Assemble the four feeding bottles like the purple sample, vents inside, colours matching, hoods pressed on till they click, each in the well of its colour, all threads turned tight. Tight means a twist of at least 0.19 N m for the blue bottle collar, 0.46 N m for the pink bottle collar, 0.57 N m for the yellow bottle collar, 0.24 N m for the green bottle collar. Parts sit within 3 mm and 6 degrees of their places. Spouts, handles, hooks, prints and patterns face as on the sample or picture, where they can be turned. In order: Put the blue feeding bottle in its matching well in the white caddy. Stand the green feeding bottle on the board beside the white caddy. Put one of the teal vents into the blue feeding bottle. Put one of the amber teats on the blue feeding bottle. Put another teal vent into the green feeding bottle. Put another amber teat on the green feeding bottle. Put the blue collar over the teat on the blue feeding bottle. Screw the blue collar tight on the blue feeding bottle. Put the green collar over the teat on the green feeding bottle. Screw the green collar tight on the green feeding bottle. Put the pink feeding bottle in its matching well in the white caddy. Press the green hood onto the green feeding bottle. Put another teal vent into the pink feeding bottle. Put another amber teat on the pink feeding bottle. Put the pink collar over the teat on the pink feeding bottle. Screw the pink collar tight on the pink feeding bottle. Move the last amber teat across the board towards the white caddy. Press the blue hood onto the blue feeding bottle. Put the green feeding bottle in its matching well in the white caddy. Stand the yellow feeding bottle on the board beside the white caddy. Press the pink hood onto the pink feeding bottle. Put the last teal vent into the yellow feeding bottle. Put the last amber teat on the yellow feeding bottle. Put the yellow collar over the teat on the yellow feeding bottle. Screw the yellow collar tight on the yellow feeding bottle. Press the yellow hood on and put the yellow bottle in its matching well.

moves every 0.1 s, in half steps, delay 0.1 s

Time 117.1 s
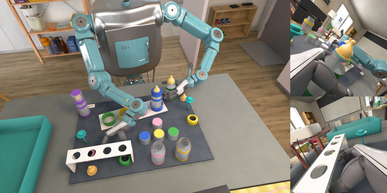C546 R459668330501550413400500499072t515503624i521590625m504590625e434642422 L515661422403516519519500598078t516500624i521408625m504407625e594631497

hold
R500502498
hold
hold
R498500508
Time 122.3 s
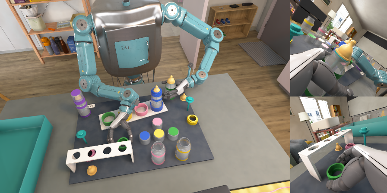C546 R466671347531556423409494459053t515512624i521580625m504581625e414657433 L515661422403516519519500598078t516500624i521408625m504407625e594631497

Rt500504500i500495500m500495500
Rt500499500i500500501m500495500
Ri500501500m500495500
Rt500501500i500499500m500501500
Rt500507500i500496500m500500499
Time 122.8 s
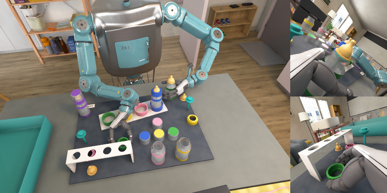C546 R466671347531556423409494459050t515512624i521578625m504576625e414657433 L515661422403516519519500598078t516500624i521407625m504407625e594631497

Rt500512499i500494499m500499499
Rt500512499i500493499m500497500
R500498500502498500500t500510499m500497500
R502492500504496502500t501511499i499492499m500495500
R504488500506496506500e498490488
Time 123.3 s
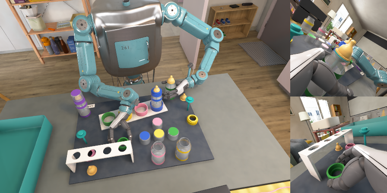C546 R466671347532557424409495458046t515515625i522576625m504577625e414656432 L515661422403516519519500598078t516500624i521408625m504407625e594631497

R508488502510492514500m500496499
R512490502516486520500
R514492504522484524500
R514490504522482526500
R516490504522482526500
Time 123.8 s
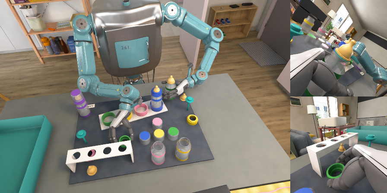C546 R469669348529573437416487447046t515515625i521576625m504576625e415652428 L515661422403516519519500598078t516500624i521408625m504407625e594631497

R516492504522482526500
R516492504524482526500
R516494504524482526500
R516494504522484524500e518472474
R516494504522484524500
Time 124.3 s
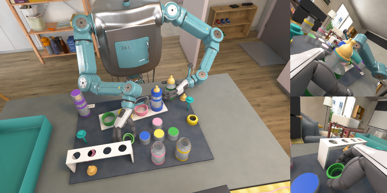C546 R473668350518589459430482431046t515515625i521576625m504576625e419646422 L515661422403516519519500598078t516500624i521407625m504407625e594631497

R514494504522484526500
R516494506524484526500
R516496508524486526500
R516496508524488528500
R516498508524490528500
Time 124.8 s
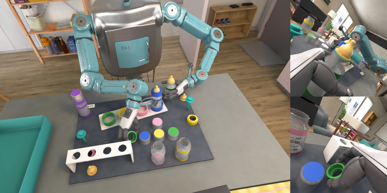C546 R476667352500598481444484419046t515515625i521576625m504576625e427639417 L515661422403516519519500598078t516500624i521408625m504407625e594631497

R516498510524492528500
R514500510524492528500
R516500512524490528500e546454491
R514500512524490528500e544446489
R514500512524492526500e546444491
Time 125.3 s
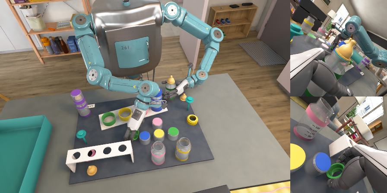C546 R479667356476597502454491412046t515515625i521576625m504576625e439628414 L515661422403516519519500598078t516500624i521408625m504407625e594631497

R512502510524492526500e550448499
R512502508520492524500e554452509
R510500508516494518500t500511498i500493499e550462515
R506500506512496512500e540472515
hold
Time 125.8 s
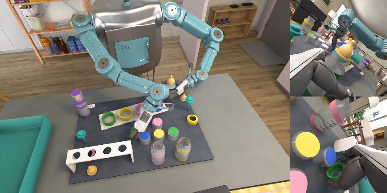C546 R481667359458589517460499408046t515515624i521576625m504576625e452616416 L515661422403516519519500598078t516500624i521408625m504407625e594631497

R502500500502498502500
hold
R500500500
hold
hold
